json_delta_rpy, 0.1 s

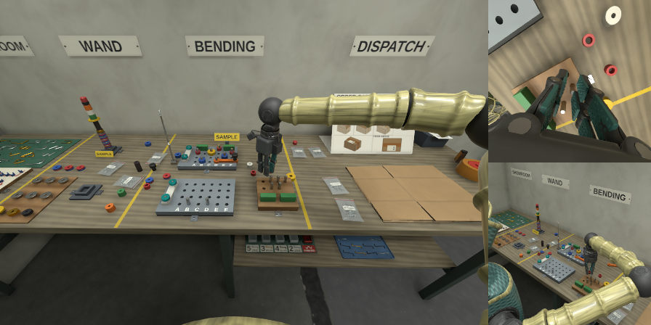R 705 -7 871, 1 1 -100, 78 -62 0, 19. Base. Head 7 37. Camera 137 10 1322, 79 10 -60, 12 -99 0

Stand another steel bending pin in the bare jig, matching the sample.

{"arm": {"position": {"x": 1.6, "y": -2.6, "z": -3.7}}}
